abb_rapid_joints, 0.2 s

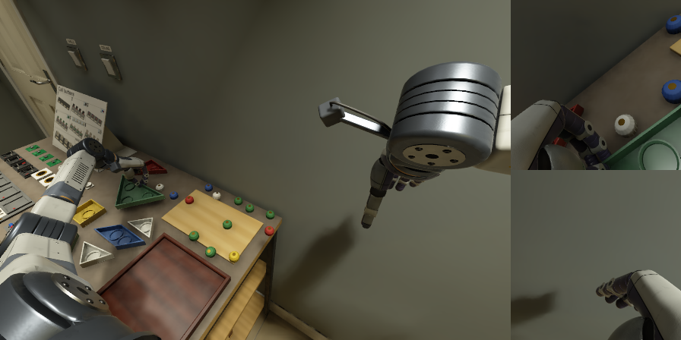R joints 115 20 -91 114 -101 93 -82, 469 6 333, 0 0 -100, 100 -9 0, 96, tips 15 -12 123, 21 106 124, 4 106 125, -13 107 122, -28 104 102. L joints 13 61 18 48 76 -67 -52, 447 744 46, 1 0 -100, -100 3 -1, 0, tips 16 -40 124, 24 -52 125, 6 -51 124, -9 -40 59, -21 -39 54. Torso joints 693. Base. Camera 124 45 616, 67 40 -62, 51 -86 0
T_ROB_R: MoveAbsJ [115.3,19.9,-90.5,114.0,-101.5,93.3,-81.9], vmax, fine, tool0;
T_ROB_R: g_MoveTo 96.0;
T_ROB_R: Set_thumb [14.9,-12.0,123.1];
T_ROB_R: Set_index [21.1,105.6,124.2];
T_ROB_R: Set_middle [3.9,106.3,125.3];
T_ROB_R: Set_ring [-12.5,106.7,121.6];
T_ROB_R: Set_little [-28.1,104.4,102.2];
T_ROB_L: MoveAbsJ [12.8,61.2,18.2,47.8,76.3,-67.0,-51.7], vmax, fine, tool0;
T_ROB_L: g_MoveTo 0.0;
T_ROB_L: Set_thumb [15.8,-39.8,123.6];
T_ROB_L: Set_index [24.0,-52.1,124.5];
T_ROB_L: Set_middle [6.5,-51.4,124.3];
T_ROB_L: Set_ring [-9.5,-40.1,59.2];
T_ROB_L: Set_little [-21.1,-39.5,53.9];
Set_torso [692.8];
Set_base [0.0,0.0,0.0];

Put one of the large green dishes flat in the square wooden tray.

T_ROB_R: MoveAbsJ [115.3,19.9,-90.5,114.1,-101.5,93.3,-81.8], vmax, fine, tool0;
T_ROB_L: MoveAbsJ [5.6,63.0,23.1,57.0,76.6,-69.3,-44.7], vmax, fine, tool0;
T_ROB_L: Set_thumb [21.3,-79.1,99.2];
T_ROB_L: Set_index [18.6,-33.2,114.0];
T_ROB_L: Set_middle [4.3,-32.6,112.2];
T_ROB_L: Set_ring [-9.5,-40.7,57.5];
T_ROB_L: Set_little [-21.1,-40.5,52.2];
Set_base [-0.1,0.0,0.0];
